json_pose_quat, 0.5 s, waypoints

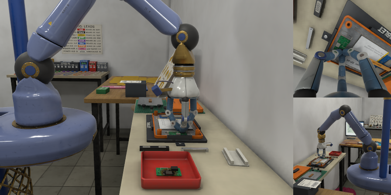R 510 -84 829, 1 -3 -100, 2 100 -3, 1, tips 0 -9 145, 7 5 145, -7 3 145. Base. Camera 398 -673 1047, 1 98 -22, 100 -1 1
{"arm": {"position": [0.510, -0.084, 0.829], "rotation": [0.008, 0.008, 1.000, -0.017], "gripper": 0.001, "thumb": [0.000, -0.009, 0.145], "index": [0.007, 0.005, 0.145], "middle": [-0.007, 0.003, 0.145]}, "base": [0.000, 0.000, 0.000]}

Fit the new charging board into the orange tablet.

{"arm": {"position": [0.510, -0.084, 0.830], "rotation": [0.006, 0.008, 1.000, -0.015], "gripper": 0.016, "thumb": [0.000, -0.017, 0.147], "index": [0.015, 0.008, 0.146], "middle": [-0.015, 0.009, 0.147]}}
